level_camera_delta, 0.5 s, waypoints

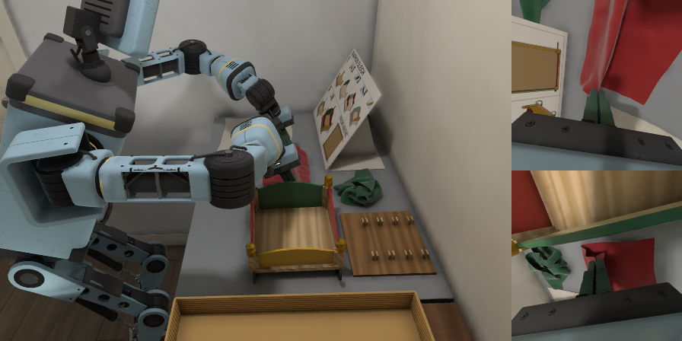R 60 704 903, 40 92 -2, -92 40 2, 2. L 60 705 1139, 40 92 -1, -92 40 2, 2. Base. Camera 1527, -4 58 81, 100 7 0

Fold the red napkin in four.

R469516501500500498500 L468516501500500500499 B501500500
